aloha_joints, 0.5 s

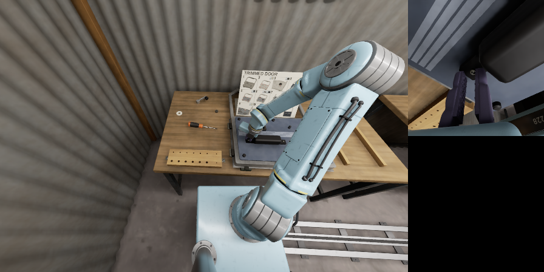R joints 36 38 32 130 -57 29 -116, 440 -75 101, 0 0 -100, -57 -82 0, 13. Torso joints 565. Base. Head 0 55. Camera 12 185 742, 57 0 -82, 0 -100 0
[0.634, 0.663, 0.555, 2.261, -1.001, 0.505, -2.016, 0.18, 0.565, 0.000, 0.000, 0.000, 0.000, 0.961]

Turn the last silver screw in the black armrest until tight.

[0.769, 0.751, 0.736, 2.248, -1.236, 0.634, -2.634, 0.18, 0.564, 0.000, 0.000, 0.000, 0.000, 0.961]
